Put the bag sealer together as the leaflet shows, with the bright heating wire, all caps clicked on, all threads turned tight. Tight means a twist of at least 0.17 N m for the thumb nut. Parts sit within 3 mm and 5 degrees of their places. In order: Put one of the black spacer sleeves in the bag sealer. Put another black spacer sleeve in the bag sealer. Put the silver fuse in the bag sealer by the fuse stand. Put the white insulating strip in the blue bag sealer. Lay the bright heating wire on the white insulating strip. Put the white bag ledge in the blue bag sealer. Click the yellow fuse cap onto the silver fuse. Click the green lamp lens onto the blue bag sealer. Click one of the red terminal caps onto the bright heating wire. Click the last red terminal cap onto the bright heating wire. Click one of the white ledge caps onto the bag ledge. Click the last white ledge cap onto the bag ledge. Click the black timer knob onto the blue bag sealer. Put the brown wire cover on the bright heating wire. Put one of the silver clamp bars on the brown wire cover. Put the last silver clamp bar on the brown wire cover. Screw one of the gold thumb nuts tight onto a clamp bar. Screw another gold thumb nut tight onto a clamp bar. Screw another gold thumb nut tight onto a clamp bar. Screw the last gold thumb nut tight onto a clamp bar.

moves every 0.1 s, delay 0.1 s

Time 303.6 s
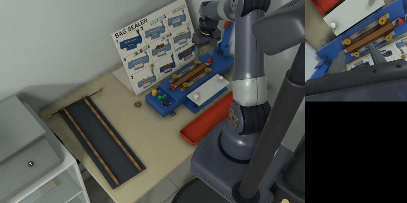C550 R554753526500600500411500455060e567640462

hold
hold
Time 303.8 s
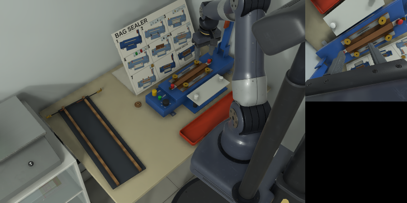C550 R554753526500600500411500455060e567640462

done
